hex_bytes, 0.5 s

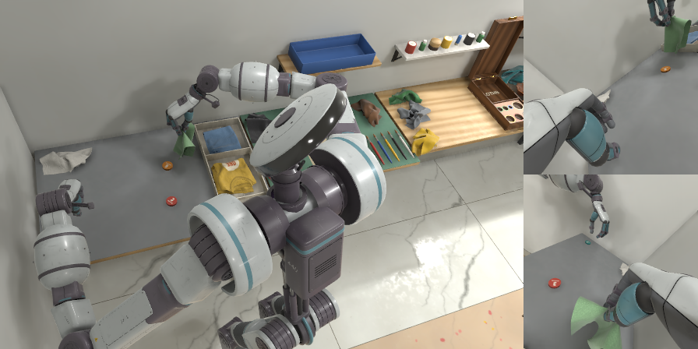R -183 1327 1236, -1 100 0, -94 -1 -34, 0, tips 21 49 154, 29 65 155, 4 59 154. L -507 1389 895, -1 100 8, 21 8 -97, 31, tips 21 -33 153, 30 -84 154, 6 -84 154. Base. Camera 1531, 8 78 61, 99 -10 0

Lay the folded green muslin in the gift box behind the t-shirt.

6613688087F27F8819FFF800800800800800800800800800800800800800800800BDF800800800800800800800800800800800800
